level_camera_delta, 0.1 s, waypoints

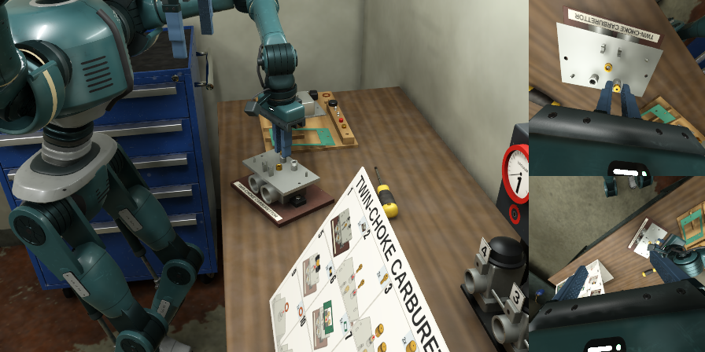R -130 263 842, 0 100 0, 26 0 96, 110. L 12 571 999, 1 100 2, -55 -1 83, 16. Base. Camera 674, -3 54 84, 100 5 0

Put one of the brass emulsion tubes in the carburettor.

R500499500 L501500500500501500506 B500500500
